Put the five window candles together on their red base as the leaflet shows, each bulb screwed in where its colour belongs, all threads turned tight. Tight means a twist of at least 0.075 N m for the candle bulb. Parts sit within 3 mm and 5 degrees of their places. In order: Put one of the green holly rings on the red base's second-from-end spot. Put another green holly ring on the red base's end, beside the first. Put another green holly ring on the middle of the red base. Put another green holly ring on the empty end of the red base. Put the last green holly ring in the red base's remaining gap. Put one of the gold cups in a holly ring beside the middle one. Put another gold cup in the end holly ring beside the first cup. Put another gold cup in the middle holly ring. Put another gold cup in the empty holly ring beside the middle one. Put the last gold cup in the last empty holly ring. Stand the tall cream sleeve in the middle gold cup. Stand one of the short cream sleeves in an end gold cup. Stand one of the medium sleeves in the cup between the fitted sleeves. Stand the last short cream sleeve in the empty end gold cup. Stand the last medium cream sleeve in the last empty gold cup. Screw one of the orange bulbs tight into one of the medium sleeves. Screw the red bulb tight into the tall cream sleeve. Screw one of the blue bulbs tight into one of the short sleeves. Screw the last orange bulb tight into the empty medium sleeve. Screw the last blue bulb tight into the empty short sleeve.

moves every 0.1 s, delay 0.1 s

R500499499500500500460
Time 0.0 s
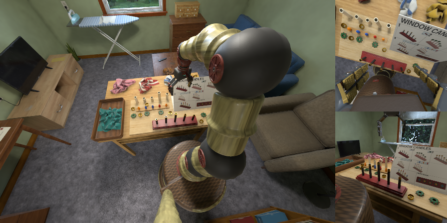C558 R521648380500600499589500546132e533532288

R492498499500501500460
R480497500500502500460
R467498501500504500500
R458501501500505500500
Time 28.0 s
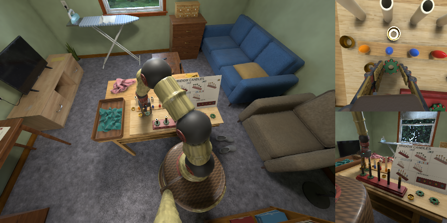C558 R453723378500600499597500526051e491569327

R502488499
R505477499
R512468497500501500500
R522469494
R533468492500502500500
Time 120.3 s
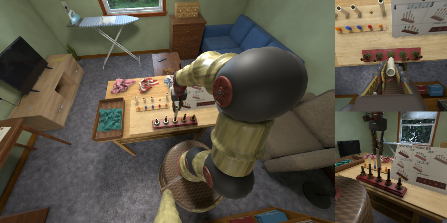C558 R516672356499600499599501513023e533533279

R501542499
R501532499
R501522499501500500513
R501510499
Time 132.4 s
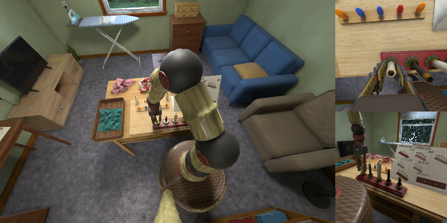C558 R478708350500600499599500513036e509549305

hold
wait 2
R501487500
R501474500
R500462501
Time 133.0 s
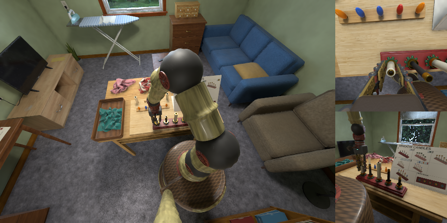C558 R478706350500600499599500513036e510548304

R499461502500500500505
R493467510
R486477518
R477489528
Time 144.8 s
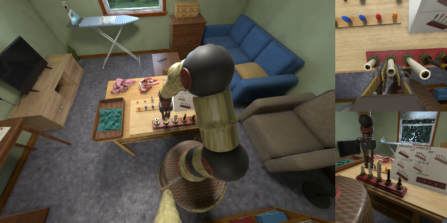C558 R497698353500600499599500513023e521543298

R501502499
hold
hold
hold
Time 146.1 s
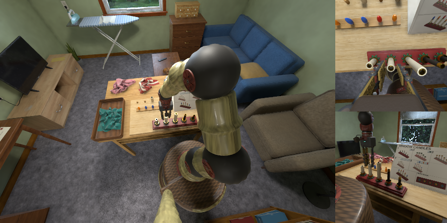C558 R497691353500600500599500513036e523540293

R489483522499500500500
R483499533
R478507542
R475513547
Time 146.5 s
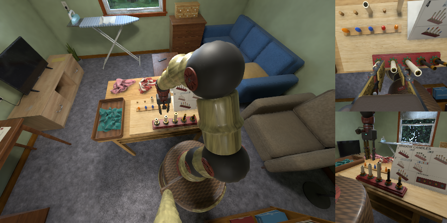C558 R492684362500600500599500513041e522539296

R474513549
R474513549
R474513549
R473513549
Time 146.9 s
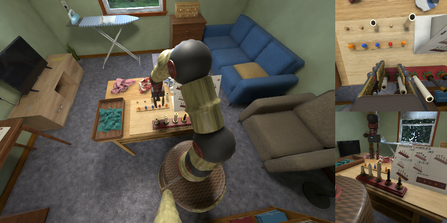C558 R481690380501600498599499512041e514548312

R473513549
R473513549
R475513547
R478511542
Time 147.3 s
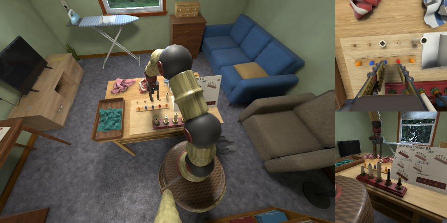C558 R470696400501600498599499513041e506560328

R483510533
R489511521
R495511511
R499507504
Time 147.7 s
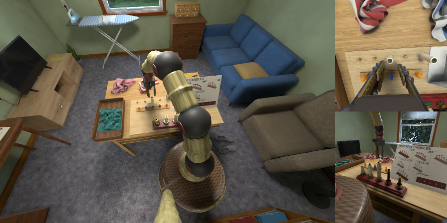C559 R463701414501600498599499513041e501570337

hold
hold
hold
hold
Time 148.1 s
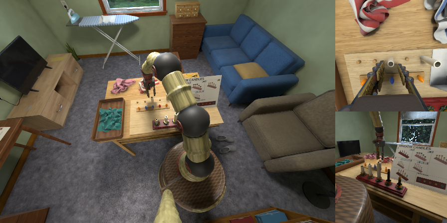C559 R462703415500600499599500513041e500572339

hold
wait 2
R501509499
R501520499
R501529499
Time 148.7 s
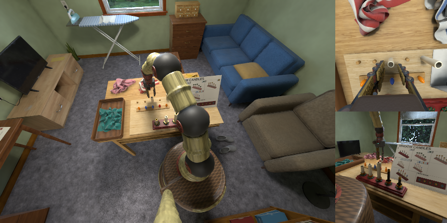C558 R462706415500600499599500513041e499572339

R500528500
R501524499
R501519499501500501500
R502510499
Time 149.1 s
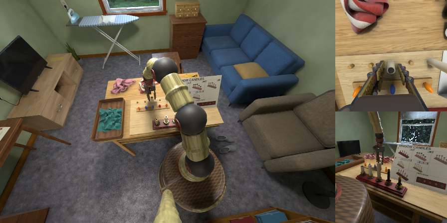C559 R462717415500600499599500513041e498579342

hold
hold
R501498500500499500472
hold
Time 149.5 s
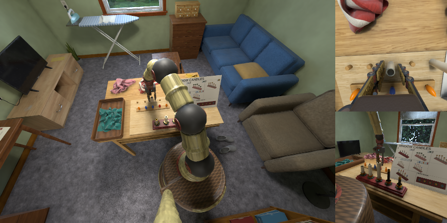C559 R462719415500600500599500513041e498580343

R500498500500500500500
R501498499
hold
hold
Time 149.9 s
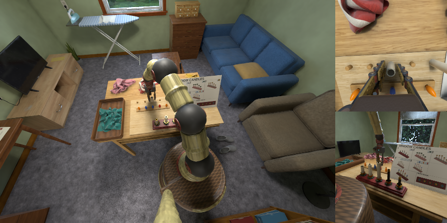C559 R462719415500600500599500513033e497580343

hold
hold
hold
hold
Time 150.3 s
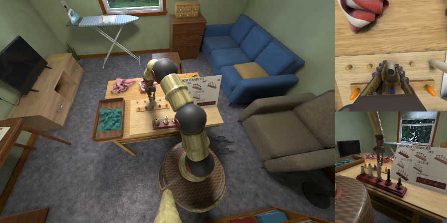C559 R462719415500600500599500513023e497580343

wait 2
R501487499
R501477499
R502468499
R506469496
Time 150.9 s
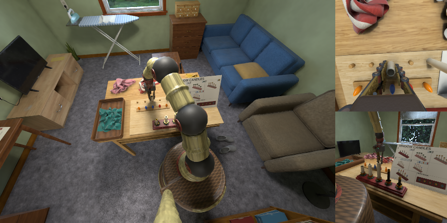C559 R462714415500600500599500513023e498578342

R515474492
R525480487
R537485480
R544485475
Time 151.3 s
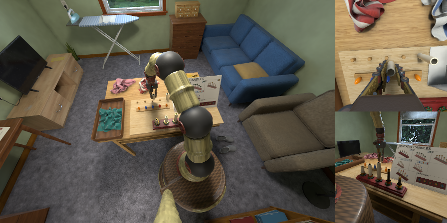C559 R469705411500600500599500513023e503570337

R549486472
R550486472
R551487472
R551487472
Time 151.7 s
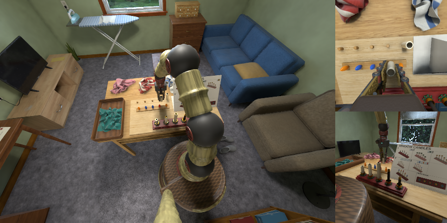C558 R488699401499600500599501513023e513559329

R550487472
R550487472
R550486472
R550486472
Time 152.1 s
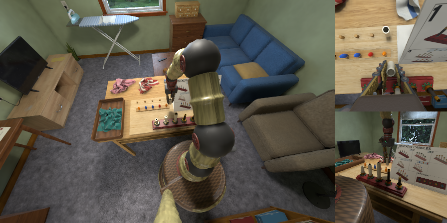C558 R508695390499600500599501513023e523551319

R550487472
R550487472
R550487472
R550487472
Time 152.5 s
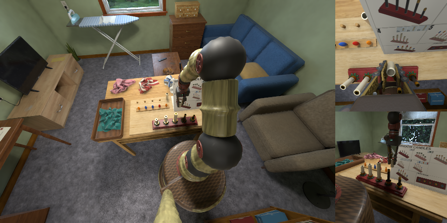C558 R527690379499600500599501513023e532544308

R549487472
R546487474
R538489478
R529493483
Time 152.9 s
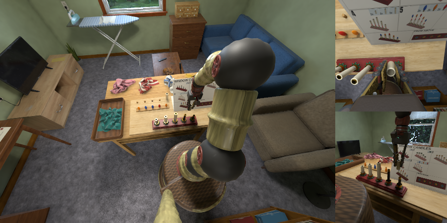C558 R546685369498600500599502513023e539540298

R518500490
R510506495
R504506498
hold
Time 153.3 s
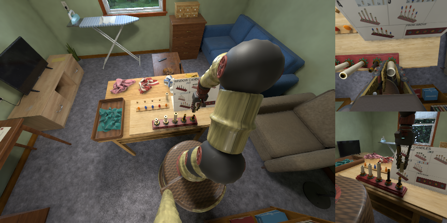C558 R553686365499600500599501513023e541539296

hold
R500498498
hold
hold
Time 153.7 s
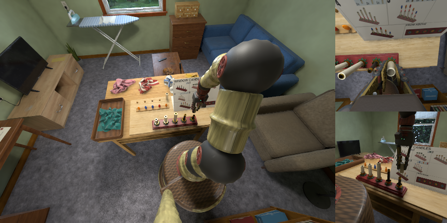C558 R553686365500600500599501513023e541539296

hold
R499499499
R499498498
R499498498
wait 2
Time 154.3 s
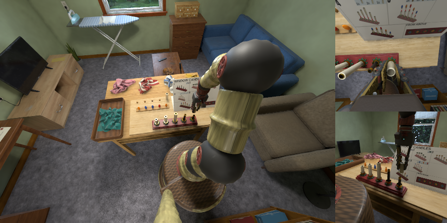C558 R553686365500600500599500513023e541539296

hold
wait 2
R501502492
R502505486
R502506485
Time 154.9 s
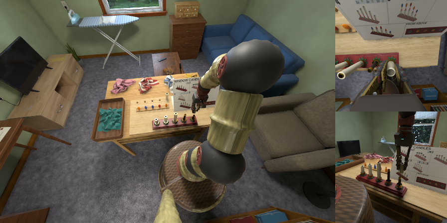C558 R553687363499600500599501513023e541539295

R501505489
R500507494
R500508498
R500507500
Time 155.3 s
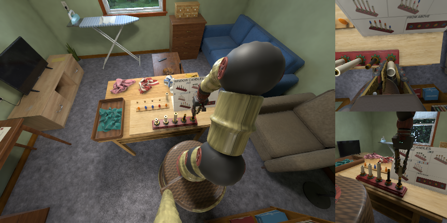C558 R554691360499600500599501513023e542540295

R500506500
hold
hold
hold
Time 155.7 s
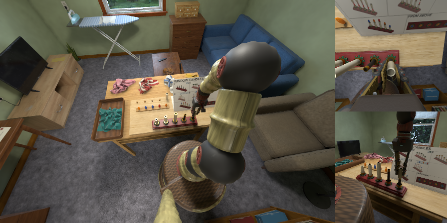C558 R554693360500600500599501513023e542541297

R500499498
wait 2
R500508499
R500517499
R500526499
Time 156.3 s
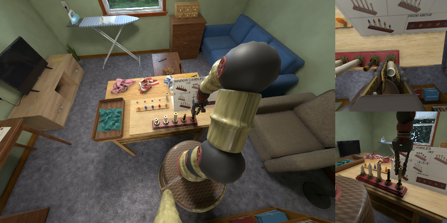C558 R554694360500600500599501513023e542541298

R500527500
R500524499
R500516499501500500513
R500507499
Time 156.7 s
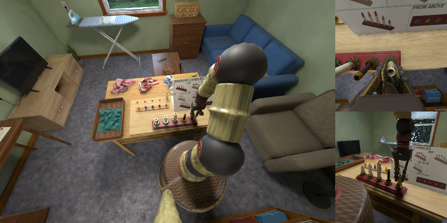C558 R554705360499600499599501513023e544547307

hold
hold
hold
hold
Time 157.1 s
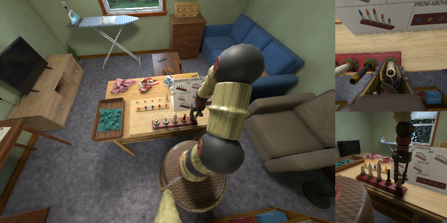C558 R554708360499600500599501513033e544548308

hold
hold
hold
R500486499
R499472499
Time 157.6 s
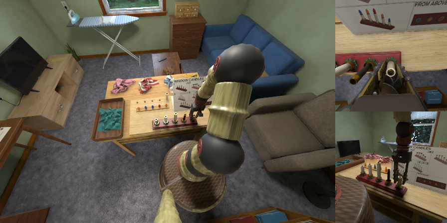C558 R554707360499600500599501513036e544548308

R497457501
R494452504499499499505
R486455515498498499500
R477463525497496500500
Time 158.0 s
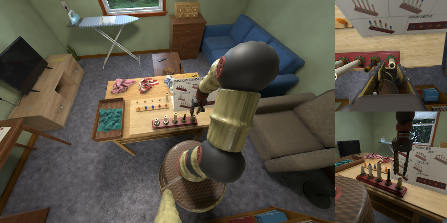C558 R552691362500600500599500514036e542541298

R469470534497495500500
R465472538497494500500
R463472539497493499500
R464472538497493500500
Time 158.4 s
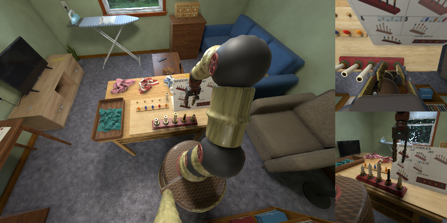C558 R540679375501600496598499521041e537539299

R464472538498494500500
R464473538498494500500
R463473539498493500500
R464473539498493500500
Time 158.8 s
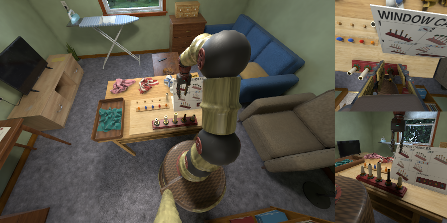C558 R525668391504600492595499530041e532541308

R464473539498494500500
R464473538498494500500
R465474537498494500500
R467475536498494500500
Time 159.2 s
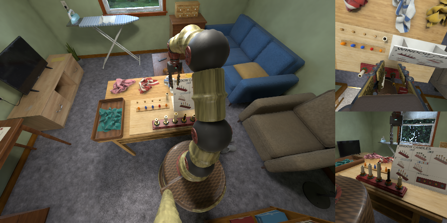C558 R511657407505599489592499539041e526545318

R471482531498495500500
R477491525498496500500
R485507516499497500500
R491521509500498500500
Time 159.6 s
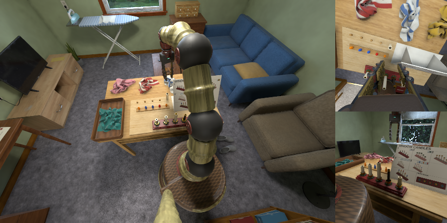C559 R500652419507599485589500545041e520552329

R496538503
R499550500
R501557499
R501558499
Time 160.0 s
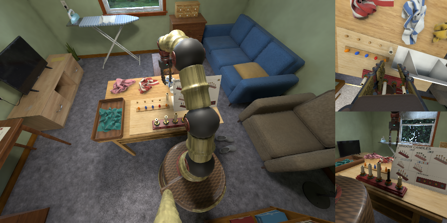C558 R498668421507599485589500546041e518558336

R501554499
R500548499
R500536499
R500525498
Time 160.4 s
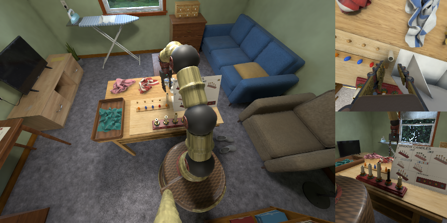C559 R498690420507599485589500546041e516567342

R501512498
hold
hold
hold
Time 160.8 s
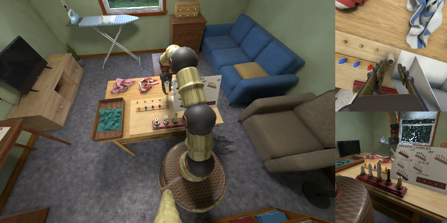C559 R498695420507599486589500546041e516570344

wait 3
R500498499
hold
hold
R500509499
R500521499
R500530499
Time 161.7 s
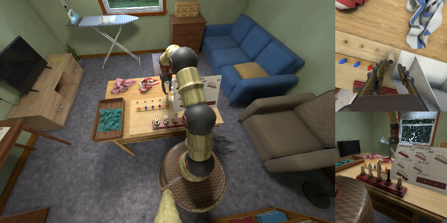C559 R498696421507599486589500546041e515570344

R500529500
R500526499
R501520498
R501510498
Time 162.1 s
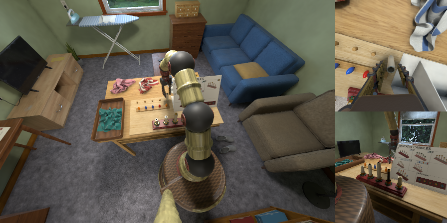C559 R498709420507599485589500546041e514577348

hold
R500498499
R500498499500500500472
hold
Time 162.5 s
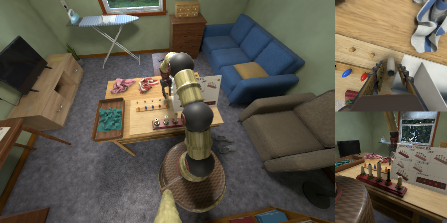C559 R498712420507599486589500546041e514578349

hold
hold
hold
hold
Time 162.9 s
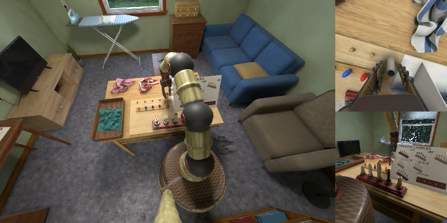C559 R498712420507599485589500546040e514578349

hold
hold
hold
hold
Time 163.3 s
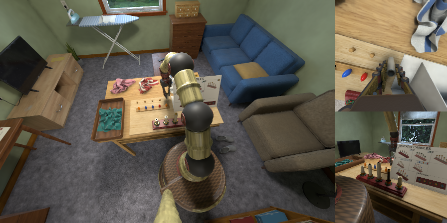C559 R498712420507599485589500546024e514578349

hold
hold
R500488499
R500477499
R500466499
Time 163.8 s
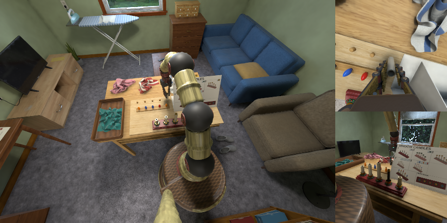C559 R498709420507599486589500546023e514578349

R500462498
R500453499
R500447499
R500443499
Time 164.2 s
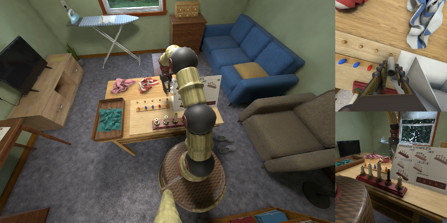C559 R498693420507599486589500546023e516570344

R500443498
R501450495
R501458491500501500500
R503471481500503500500
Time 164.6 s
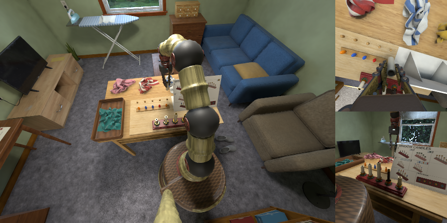C559 R498672420507599486589500546023e517560337

R504482470499504500500
R506492457499506500500
R507498448499507500500
R509500444500508500500
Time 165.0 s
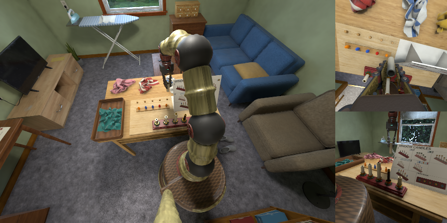C559 R500666406506599486592500540023e520552327

R511500443499508500500
R518500447499508500500
R527501452499508500500
R538501459499508500500
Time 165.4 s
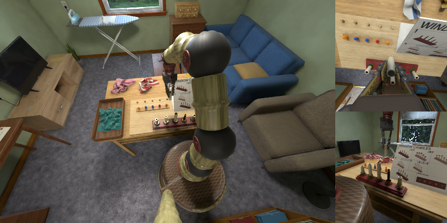C558 R506667385504599486596500529023e524542311

R544501464499508500500
R546501468499507500500
R544501470499507499500
R538500474499506499500
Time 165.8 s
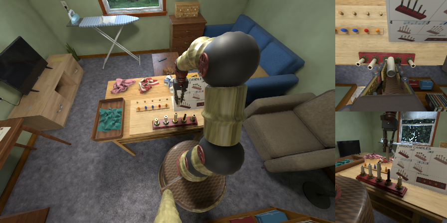C558 R522668371502599485598501519023e531538299

R530501479499505499500
R519505487
R510509493500501499500
R504507498
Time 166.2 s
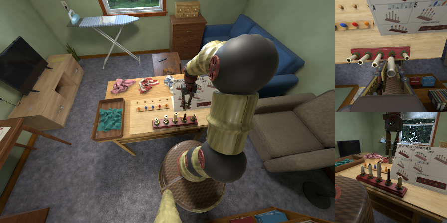C558 R533670364501599484599501513023e535536293

hold
hold
R501498498500500500500
hold
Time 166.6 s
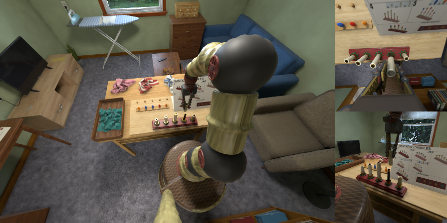C558 R534672363502599484599500513023e535536293

hold
hold
hold
R500498499
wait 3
R501501492
